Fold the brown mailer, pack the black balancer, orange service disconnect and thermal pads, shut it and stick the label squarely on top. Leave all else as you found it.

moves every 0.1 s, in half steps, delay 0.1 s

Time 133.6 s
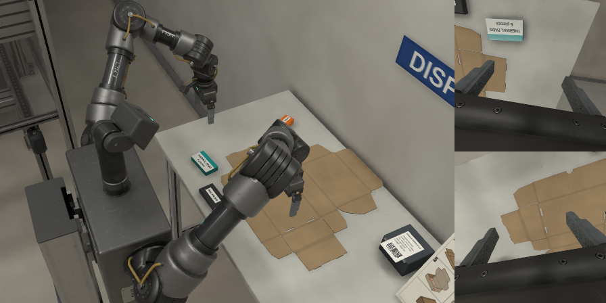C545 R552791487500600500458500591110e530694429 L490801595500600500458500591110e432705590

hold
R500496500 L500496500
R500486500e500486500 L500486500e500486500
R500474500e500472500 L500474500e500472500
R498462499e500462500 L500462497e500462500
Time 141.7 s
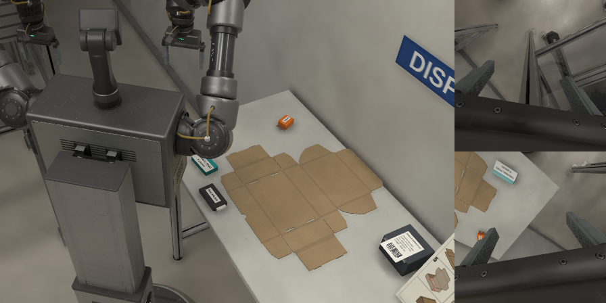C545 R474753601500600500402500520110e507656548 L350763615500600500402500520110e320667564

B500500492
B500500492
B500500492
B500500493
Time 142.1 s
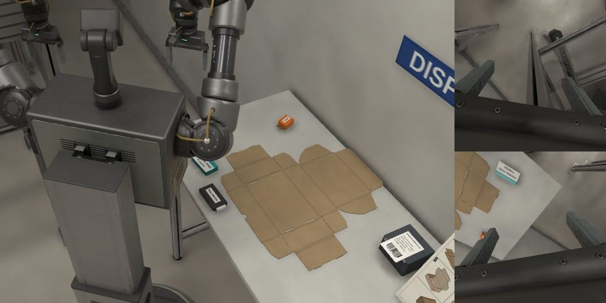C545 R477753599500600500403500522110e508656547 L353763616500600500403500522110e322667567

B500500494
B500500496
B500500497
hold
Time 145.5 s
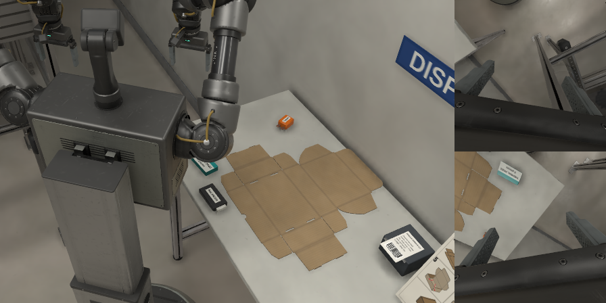C545 R479753599500600500403500524110e510656545 L368754602500600500403500524110e321665564

B500500474
R504500500 B500500464
L506500500 B500500455
L506498500 B500500446
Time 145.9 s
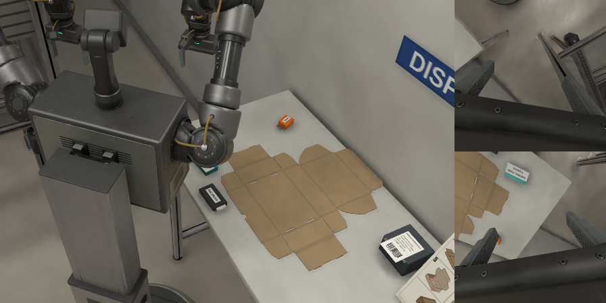C545 R489753594500600500405500533110e514656539 L379754607500600500405500533110e327665572

R504500498 B500500440
B500500434
R502500498 L502500500 B500500428
B500500424
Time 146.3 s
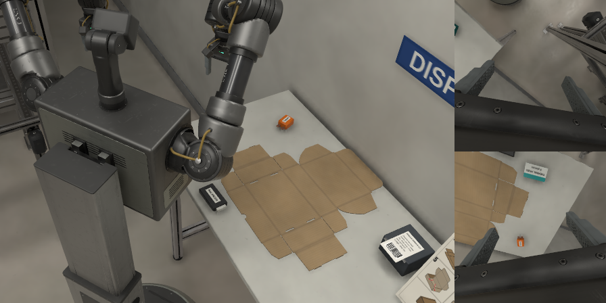C545 R507753583500600500412500548110e524656523 L401754613500600500412500548110e346665589

B500500422
B500500422
B500500421
B500500424
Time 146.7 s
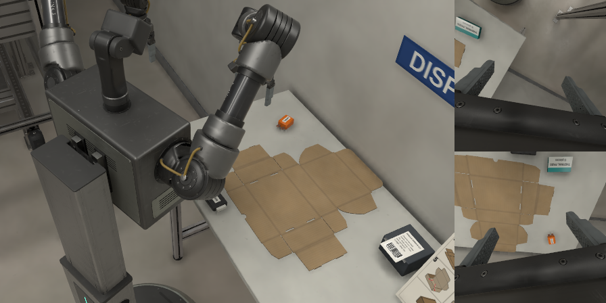C545 R532753559500600500428500569110e532656500 L438754617500600500428500569110e375665606

B500500427
B500500432
B500500437
B500500444
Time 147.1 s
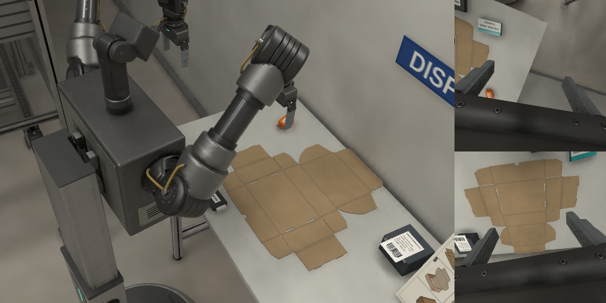C545 R547753535500600500444500583110e534656477 L468754612500600500444500583110e405665616

L497500500 B500500452
B500500462
R497498503 B500500472
L496500502 B500500482
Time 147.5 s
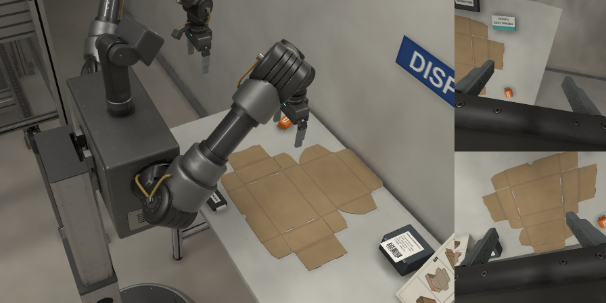C545 R554753518500600500456500590110e533656462 L486754605500600500456500590110e425665618

R496500505 L495500503
R497500503
hold
hold
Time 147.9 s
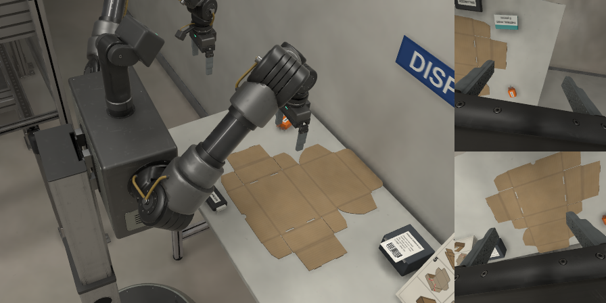C545 R554753517500600500458500591110e532657459 L488754605500600500458500591110e430665618

hold
hold
E493504
E473518
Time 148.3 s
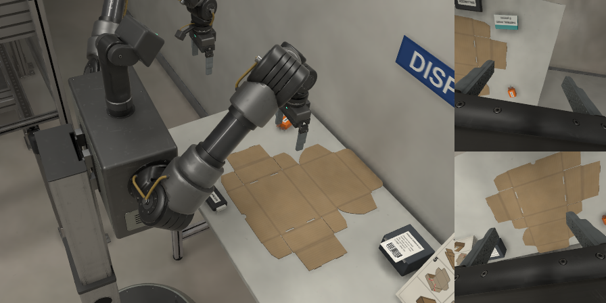C545 R555753517500600500458500591110e532656459 L488754605500600500458500591110e429665618

E448534
E433544
E440540
hold
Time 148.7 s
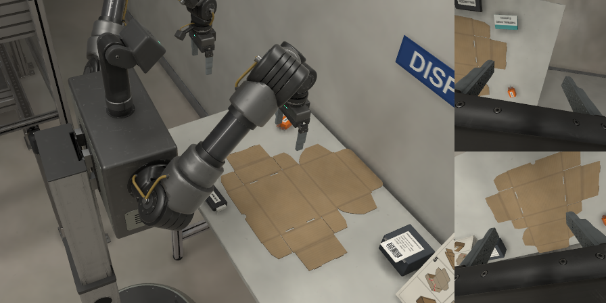C545 R554753517500600500458500591110e532656459 L488754605500600500458500591110e429665618

hold
hold
hold
hold
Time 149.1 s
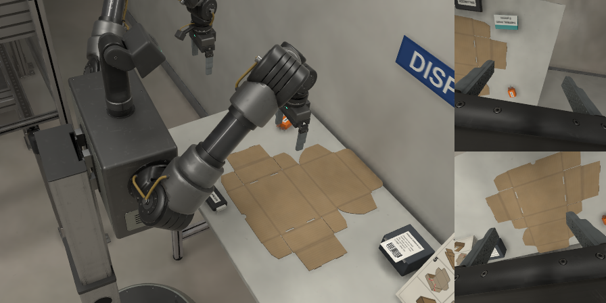C545 R554753517500600500458500591110e532656459 L488754605500600500458500591110e429665618

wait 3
L500500500500502500500
L501500498499504497500
L501498498498508495500
L501496498496514494500
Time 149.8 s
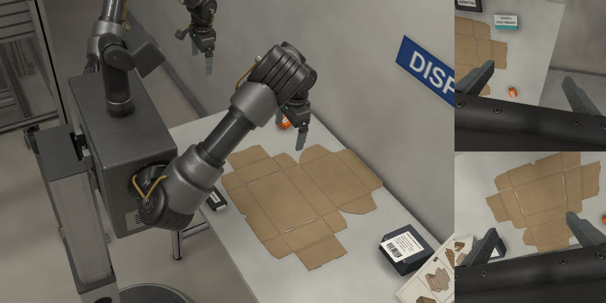C545 R554753517500600500458500591110e532656459 L488754605500600500459500591110e429665618

L502496496497518492500e479516515
L502496494496520490500
L502496494495524487500
L504494495496528483500e465528522
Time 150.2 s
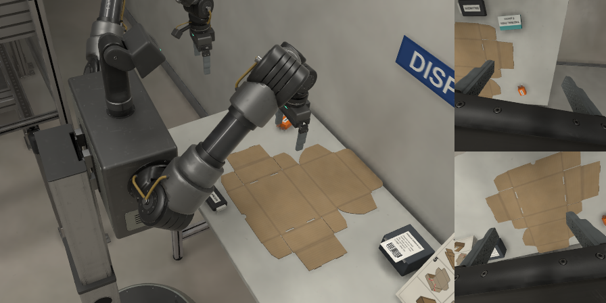C545 R554753517500600500458500591110e532657459 L488753604506600496471505596110e425668621

L502492494497532481500
L502490494498536480500e460538522
L505488493499538476500e455546524
L505486493500540474500e453550524
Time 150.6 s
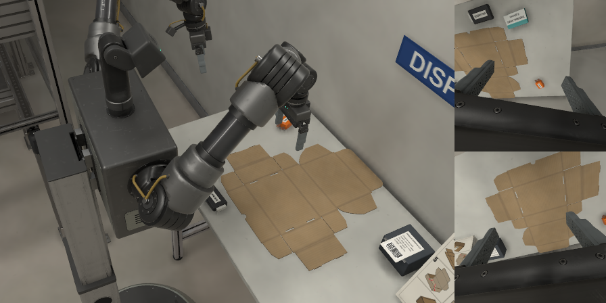C545 R554753517500600500458500591110e532656459 L489752603519598491497510599110e416675626

L505484493502542470500e449554522
L506482496506544466500e448560521
L506478496509546463500e443568522
L503476497513546460500e445574516
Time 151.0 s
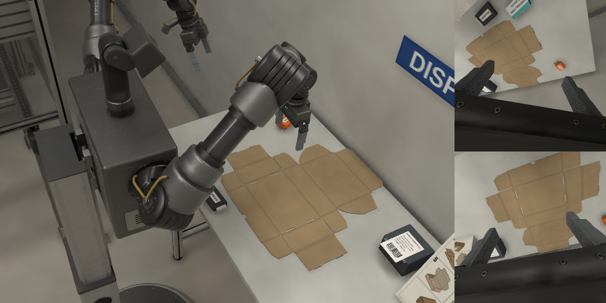C545 R554753517500600500458500591110e532656459 L490749602533593484525507597110e406687631

L501474498518546458500e444580513
L501470498522546453500
L500468500527542451500
L497468503530540450500
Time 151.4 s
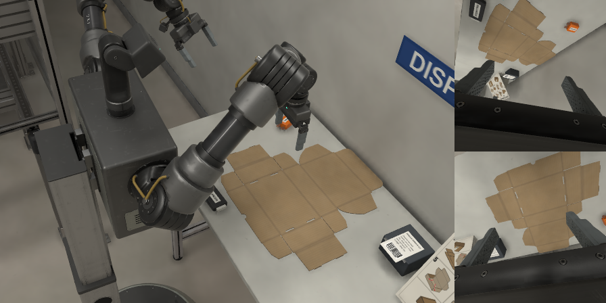C545 R554753517500600500458500591110e532657459 L491742601557579478559479578110e393704634

L494472508534536449500
L496488514531528452500
L503518512513516469500
L513544505492506488500e499582493
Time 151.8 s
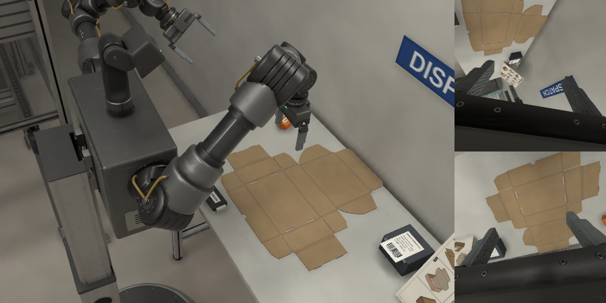C545 R554753517500600500458500591110e532657459 L490737603578559476561440552110e384727633

L521556496483502499500e514574497
L528558486480504500500e527566498
L532560476481506503500e533564499
L534558466481510503500e539558499
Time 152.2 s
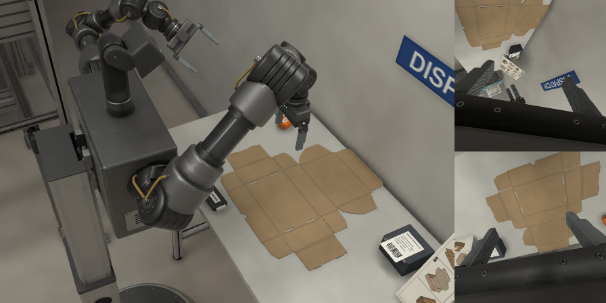C545 R554753517500600500458500591110e532656459 L493746603580552469560441555110e386743632

L535556458483512504500e546554500
L538556451485514505500e552552500
L542552442488516503500e556546500
L543550434488518503500e561540500
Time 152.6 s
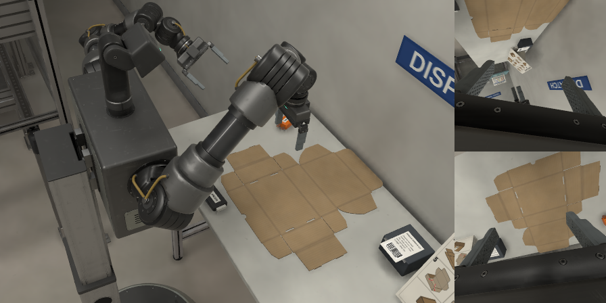C545 R554753517500600500458500591110e532656459 L502761594574549455567451556110e396755632

L541548428490520504500e568536498
L539546423493522506500e572528500
L536544420495522507500e574520499
L531542416500522506500e577514498
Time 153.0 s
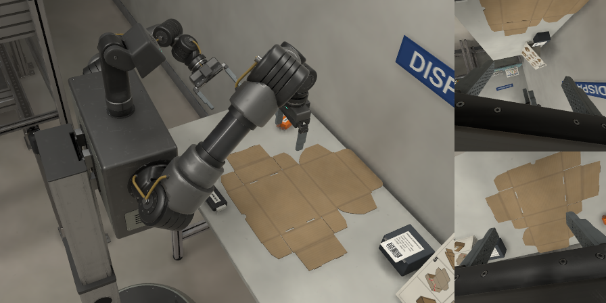C545 R554753517500600500458500591110e532656459 L511771578565548440576458549110e411763631

L527540416502524505500e580508497
L522538418504526506500e578502496
L516540422506526507500e576496495
L510540424508524506500e576488495
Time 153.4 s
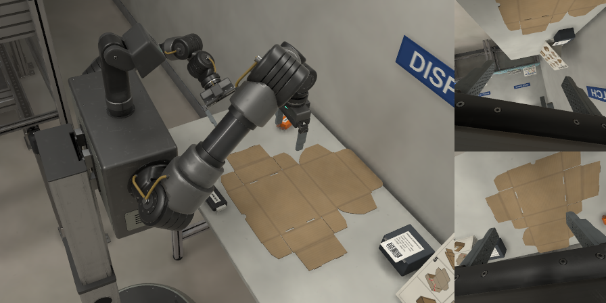C545 R554753517500600500458500591110e532656459 L516779562553550431585461536110e428765630

L505540431510524507500e574484494
L500540439513524505500e570478493
L497540446515524506500e568474492
L493540456517522507500e565472490
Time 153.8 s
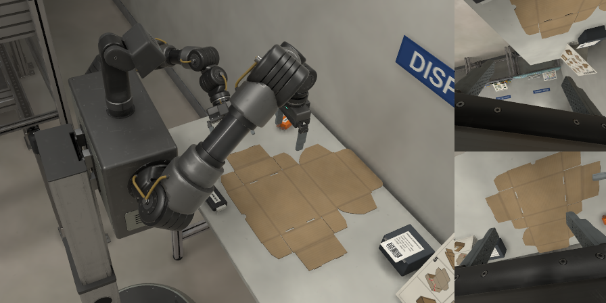C545 R554753517500600500458500591110e532656459 L518789545535558426592463514110e444762629

L491540464517520505500e561470489
L490538472518518503500e554468490
L489540480520518504500e552466489
L488538486520518504500e550464489
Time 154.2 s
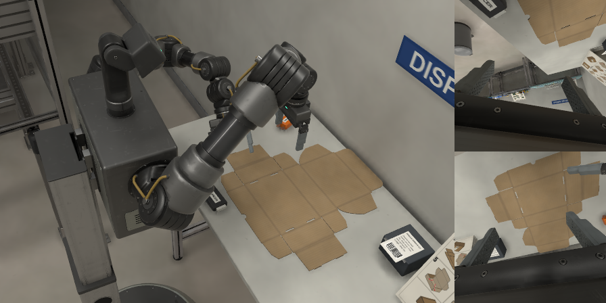C545 R555753517500600500458500591110e532656459 L517798536521568430594466495110e457756627

L490534493518516503500e543464490
L489532500518514503500e537470490
L490530504518512503500e533472490
L490526509516510503500e530468491
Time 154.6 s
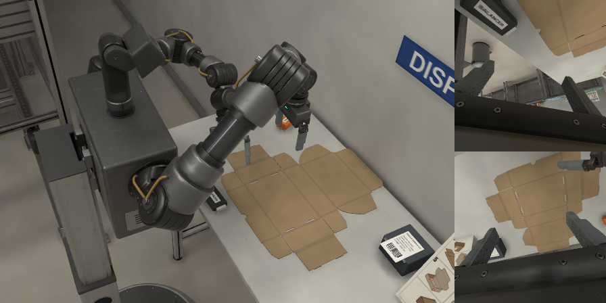C545 R555753517500600500458500591110e532656459 L514806535511578438593470479110e467749624

L492524510514508504500e528470490
L493520510514508504500e523474492
L495516511513508501500e518480493
L497512512511506500500e512480497
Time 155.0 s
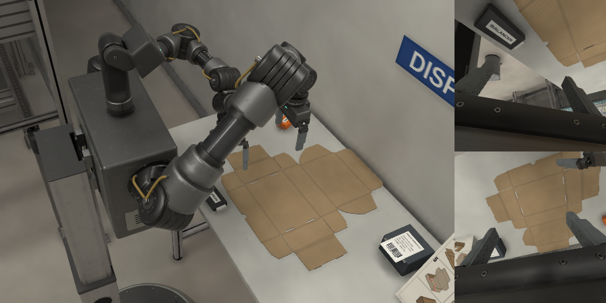C545 R554753517500600500458500591110e532656459 L512811537505584447592475469110e472743622

L496510509508504501500e510486496
L498506506e508488497
L498506504502502501500e505494498
Le503498499
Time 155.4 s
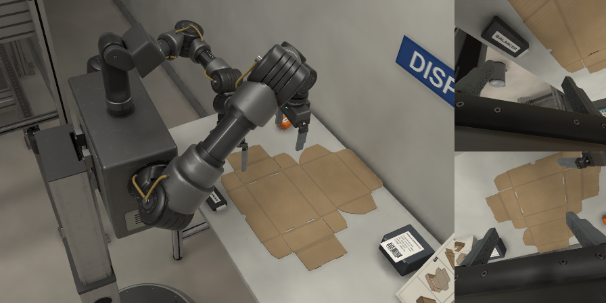C545 R554753517500600500458500591110e532656459 L512814539503587452591477465110e475740621

L500500500502500501500
hold
hold
R504508476500534500496 L498500504512504498500
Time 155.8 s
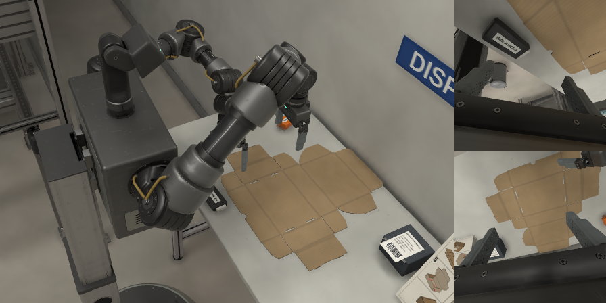C545 R554753517500600500458500591110e532657459 L512814539503588452591478464110e475739621

R509518452500566500493 L499502508522508499496
R512524440500578500500 L502502505527510498500
R512528440500580500497e549526447 L502502505529512499495
R510532446500580500500e557538448 L501504509528512501500
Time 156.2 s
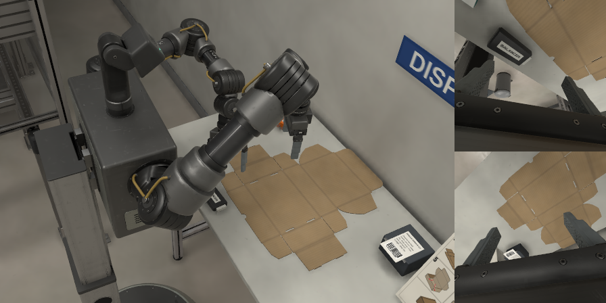C545 R556756509500600500496500600103e537658452 L512814541502593464589482458106e481736617

R509538452500580500500e556546450 L501504513526510500500
R511542455500578500500e547544455 L500504515527510498500
R509548454500578500495 L500504515527512498496e546466452
R509554452500578500500 L499504513526512500500e544456451
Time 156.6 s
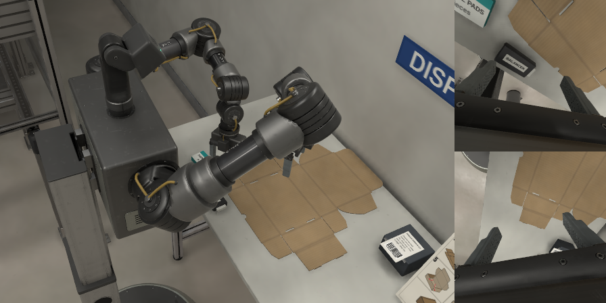C545 R558764498500600500554500584100e549667440 L512815543500599483585491447105e491730608

R509560452500578500497 L501504513524512499495e538458451
R509566458500580500500 L501508518516516498500e519476475
R505570467500578500500 L498516525504522500497e497498503
R500576478499580502500 L498524530500524500500
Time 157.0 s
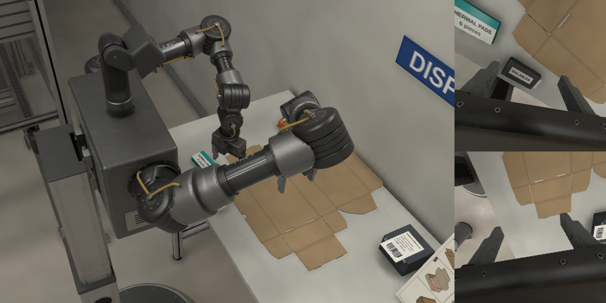C545 R560775489500600500588500547092e556677433 L512816545500600499580499440096e498722600

R497578486499580502495 L500526530500522500496
R492590488501578503500 L503528525498520499500
R492598488503576503500e534596491 L506530518498520499497
R492602488503572503500e531602487 L509532510497520497500
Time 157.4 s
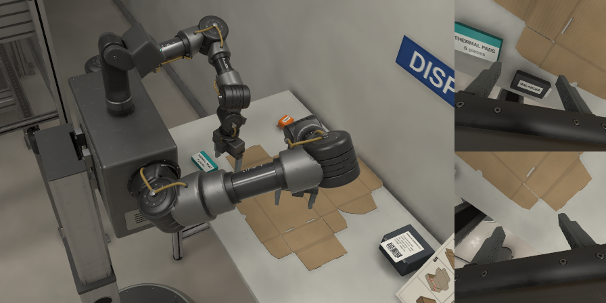C545 R560795484499600501598501481087e563691431 L512822552500600499567499426089e495726604

R493602491503566503495e523592492 L512534507497518497497
R491602496503564503500 L511534509495516496500
R491600496501562503500 L509534510495516496497
R490600498501558503500 L508534508495516496500
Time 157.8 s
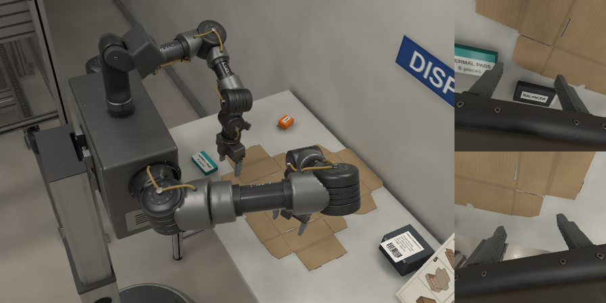C545 R558815482497600503580505440082e568712430 L515829554502600497557497418083e493731606

R493596497504552502500 L509532504496514498500
R497558497502532501500 L506520500498508499500
R499518497500512500497
R497500501501500498497
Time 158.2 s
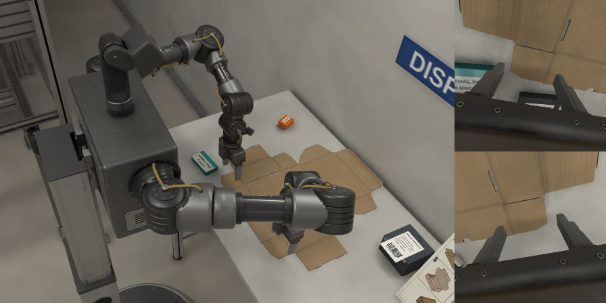C545 R557835481496600506549507413082e569729430 L516836556503600494548493412080e491736607

hold
R498498499500500500500
hold
hold
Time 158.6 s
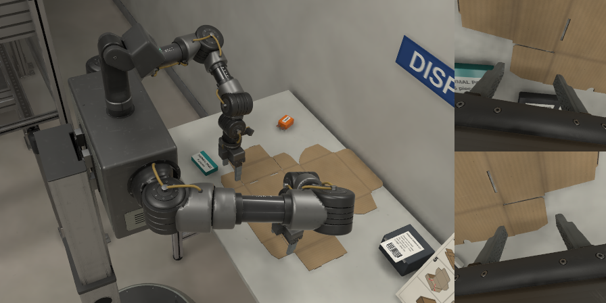C545 R556836481497600506547507412079e569729429 L516836555503600494548493412080e491736607

hold
hold
R498530506e497536501 L498530504
R497556507e495558507 L498558506
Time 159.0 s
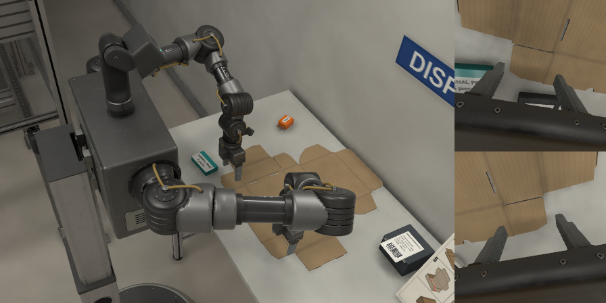C545 R557836481497600506547507412079e569729429 L517836555503600494548493412080e491736607

R498554506 L499554502
R500534504 L503534499
R493516510 L505516489
R487504516 L508504482
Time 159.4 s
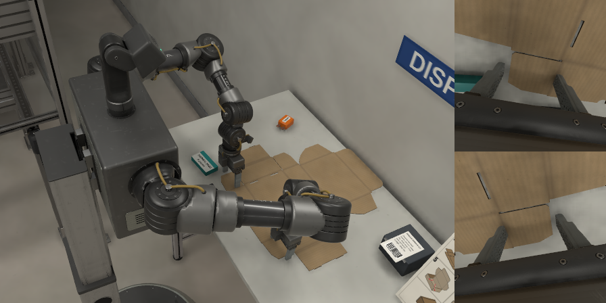C545 R556846482497600506547507412079e568738431 L517846556503600494548493412080e491743606

R489504515 L508504482
R494502508
R497500507 L505500493
R497496507 L505496493
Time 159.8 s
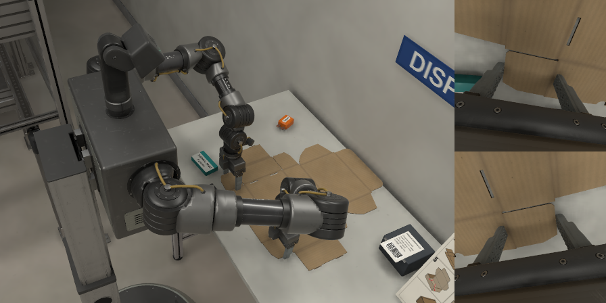C545 R555846484498600505547505412080e568739434 L517846554502600496547495412081e493744603

R497488507 L505488493
R495478507 L506478492
R494470508 L505468489
R491466511 L506464485
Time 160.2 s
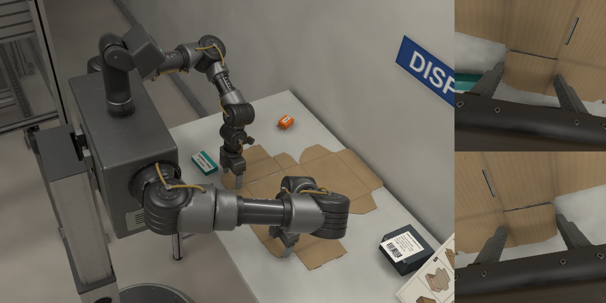C545 R555844484498600505547505412080e568738433 L517844554503600495548495412081e493743604

R488462519 L510462481496502498500
R487458525 L513458475
R482460533 L518458467e518468484
R479464539506498502480 L521462461494500498479
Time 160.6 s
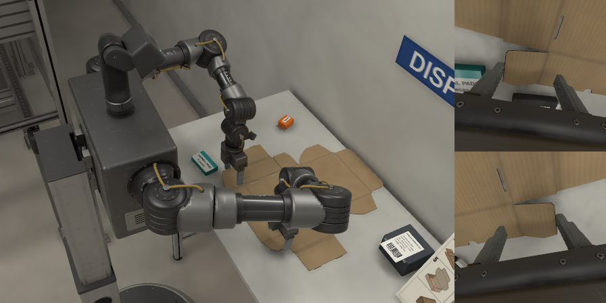C545 R554836486498600504547505412080e569732435 L518836552503600495547494412081e494737603

R478470541514498508500 L523472460486500492500
R478482543524500515465 L523482462478500486460
R477500545532500518500 L525498456468500482500
R479514539533498520474 L524514458466500483469
